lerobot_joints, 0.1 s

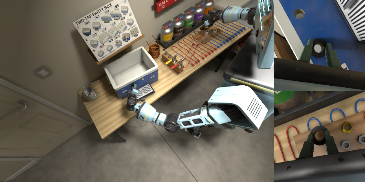R joints 87 67 -101 58 -91 36 18, 541 -666 88, 47 -19 -86, -37 -93 0, 27. L joints 48 33 -6 60 93 -67 -16, 630 355 159, 59 -72 -37, 24 59 -77, 31. Torso joints 498. Base. Camera 151 642 1079, 41 -26 -87, -74 -65 -16
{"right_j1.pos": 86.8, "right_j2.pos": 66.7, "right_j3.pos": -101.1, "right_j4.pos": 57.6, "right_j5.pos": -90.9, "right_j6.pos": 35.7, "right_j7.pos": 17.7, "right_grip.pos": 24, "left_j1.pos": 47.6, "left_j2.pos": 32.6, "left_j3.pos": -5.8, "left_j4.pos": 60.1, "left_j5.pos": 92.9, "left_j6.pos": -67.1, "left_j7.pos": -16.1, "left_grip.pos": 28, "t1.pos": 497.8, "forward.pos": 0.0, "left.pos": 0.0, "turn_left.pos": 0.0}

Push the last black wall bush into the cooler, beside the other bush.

{"right_j1.pos": 86.8, "right_j2.pos": 66.7, "right_j3.pos": -101.1, "right_j4.pos": 57.5, "right_j5.pos": -90.9, "right_j6.pos": 35.7, "right_j7.pos": 17.6, "right_grip.pos": 1, "left_j1.pos": 48.6, "left_j2.pos": 32.2, "left_j3.pos": -6.2, "left_j4.pos": 58.8, "left_j5.pos": 92.6, "left_j6.pos": -67.1, "left_j7.pos": -16.6, "left_grip.pos": 28, "t1.pos": 497.8, "forward.pos": 0.0, "left.pos": 0.2, "turn_left.pos": 0.0}
